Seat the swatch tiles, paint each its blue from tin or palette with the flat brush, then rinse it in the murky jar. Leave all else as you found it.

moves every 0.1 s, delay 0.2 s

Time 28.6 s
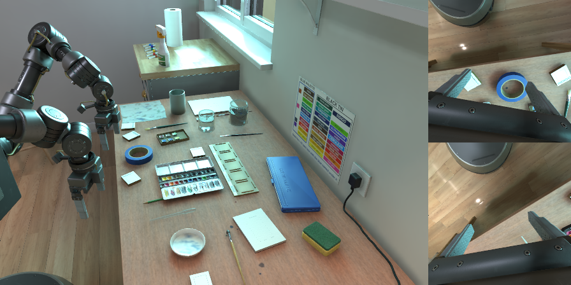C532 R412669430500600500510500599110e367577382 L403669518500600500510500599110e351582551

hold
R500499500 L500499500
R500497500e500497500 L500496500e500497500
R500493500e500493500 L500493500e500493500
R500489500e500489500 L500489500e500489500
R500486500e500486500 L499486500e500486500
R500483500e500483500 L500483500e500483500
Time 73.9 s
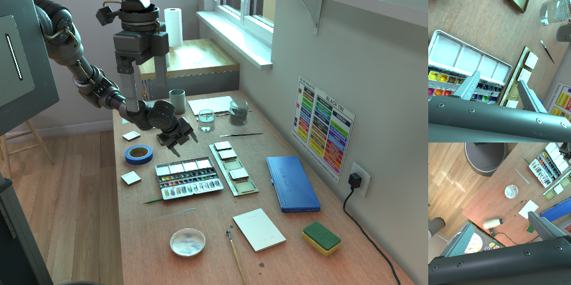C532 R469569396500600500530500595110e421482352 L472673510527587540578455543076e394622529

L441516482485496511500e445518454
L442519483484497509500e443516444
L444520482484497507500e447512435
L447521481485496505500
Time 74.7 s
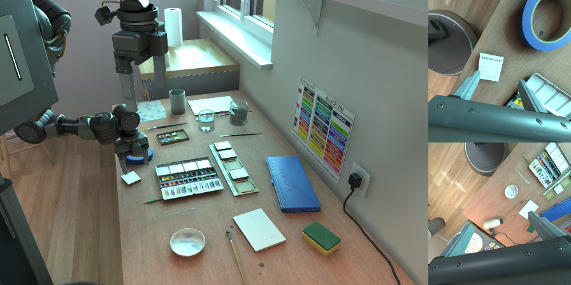C532 R469569396500600500530500595110e421482352 L426687495501600503580497561076e354633486

hold
hold
hold
L502507500
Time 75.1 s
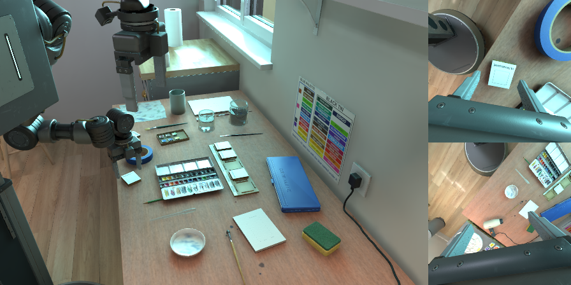C532 R469569396500600500530500595110e421482352 L422689493500600500579500562076e351633476

L504514501500499500500
L504517500
L502515501
L500510500
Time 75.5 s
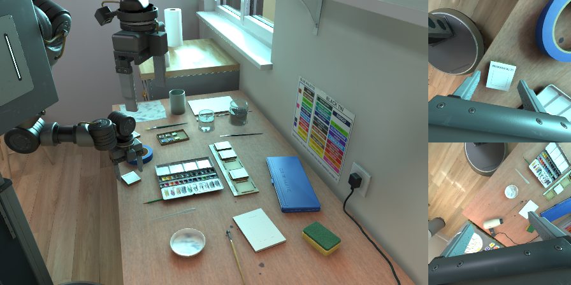C532 R469569396500600500530500595110e421482352 L423692494500600500578500562076e353634473

hold
L500500500
L500500501500500500460
L500500500500500500460
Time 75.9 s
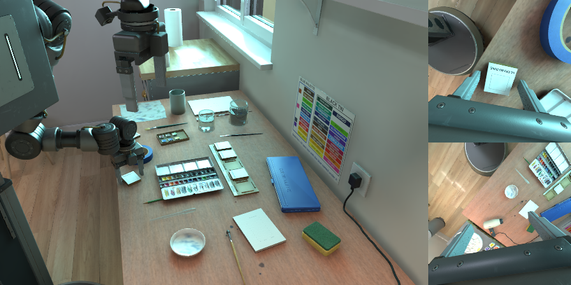C532 R469569396500600500530500595110e421482352 L423696494500600500578500562076e356636467

L500500500500500500460
L500500500500500500460
L500500500500500500460
L500500499500500500490
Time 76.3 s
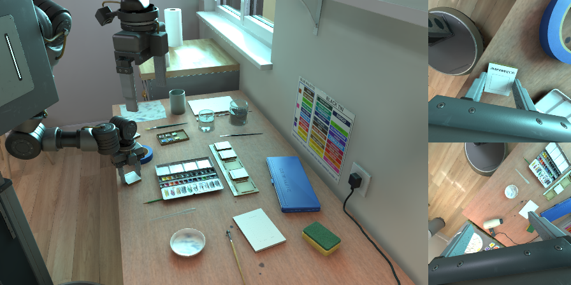C532 R469569396500600500530500595110e421482352 L423696494500600500578500562051e356636467

L500500500500500500490
L500500500500500500490
hold
hold
hold
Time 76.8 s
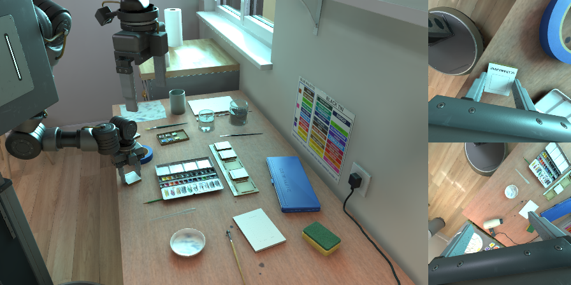C532 R469569396500600500530500595110e421482352 L423696494500600500578500562051e356636467

hold
L501489500
L505478500501498499500
L519473501502493497500
L536474500503487495500e515500553
L547479500504484493500e529503550
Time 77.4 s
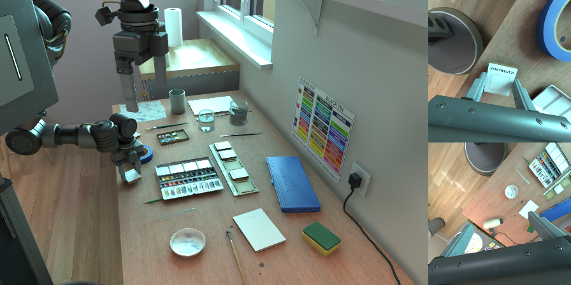C532 R469569396500600500530500595110e421482352 L424692494500600501578499563051e353634474

L551483501504483492500
L554486503502482492500
L554487505502482492500
L554488507501482493500
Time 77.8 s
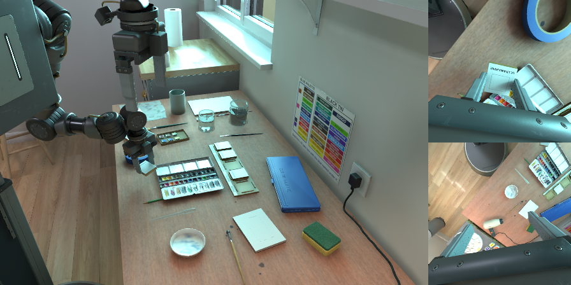C532 R469569396500600500530500595110e421482352 L438684494507600506565491575051e363635494

L554491510501482494500
L555494513500481495500
L555497516499480496500
L554500517498480497500
